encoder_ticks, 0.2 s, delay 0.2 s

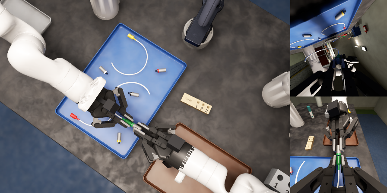R joints -37 53 -62 130 -48 8 127, 388 -64 145, 5 79 -61, 100 -7 0, 11. L joints -11 61 -20 122 -85 61 -159, 393 -1 137, -7 -98 -20, 92 -14 37, 12. Camera 453 24 953, -18 -8 -98, -48 88 2
1627,2656,1345,3530,1504,2143,3493,11,1928,2737,1815,3432,1077,2742,239,12

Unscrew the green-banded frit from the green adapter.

1625,2651,1348,3529,1504,2145,3492,0,1930,2738,1815,3432,1073,2741,236,0
